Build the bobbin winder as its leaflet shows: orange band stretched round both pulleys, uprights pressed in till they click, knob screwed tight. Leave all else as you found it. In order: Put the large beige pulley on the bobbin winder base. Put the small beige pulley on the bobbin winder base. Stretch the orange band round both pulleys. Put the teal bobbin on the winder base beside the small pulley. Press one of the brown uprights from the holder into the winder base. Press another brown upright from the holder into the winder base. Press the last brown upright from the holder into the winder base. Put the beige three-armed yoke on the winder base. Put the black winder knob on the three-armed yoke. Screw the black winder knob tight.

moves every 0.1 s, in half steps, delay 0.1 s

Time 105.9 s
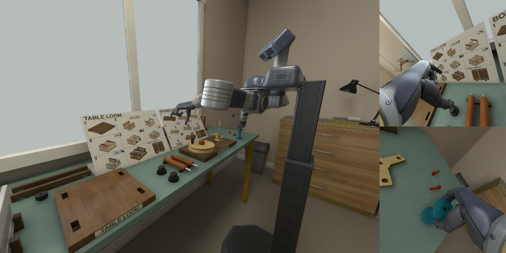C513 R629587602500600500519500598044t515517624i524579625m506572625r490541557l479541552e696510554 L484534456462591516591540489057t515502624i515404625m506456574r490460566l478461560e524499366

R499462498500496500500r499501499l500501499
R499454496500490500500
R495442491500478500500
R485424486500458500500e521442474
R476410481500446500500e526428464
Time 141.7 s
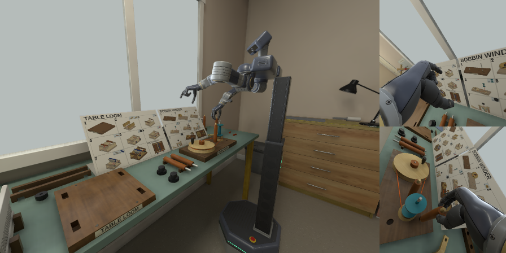C513 R563552579500600500406500467019t515530624i523564625m506563625r490543556l478542551e635477647 L495507521461591513592540495057t515502624i515404625m506456574r490460566l478461560e541472434

R503500503
R503500501
hold
hold
R503506501496500501500
R503512501494500502500
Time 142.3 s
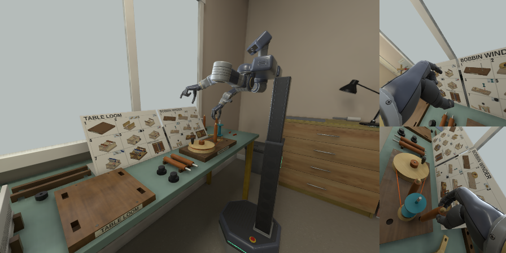C513 R563552579500600500406500467019t515530624i523564625m506563625r490543556l478542551e635477647 L495507521461591513592540495057t515502624i515404625m506456574r490460566l478461560e541472434

R503514501
R504512501
R504510501
R502508499
hold
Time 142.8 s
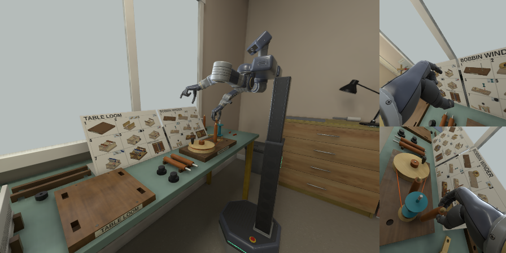C513 R563556580499600497406498467019t515530624i523564625m506563625r490543556l478542551e636480647 L495507521461591513592540495057t515502624i515404625m506456574r490460566l478461560e541472434

hold
hold
R504510501t502527490i498486495m500488495
R504522499t503531487i498483493m500486494
R502522499t503532486i498482493m500484493
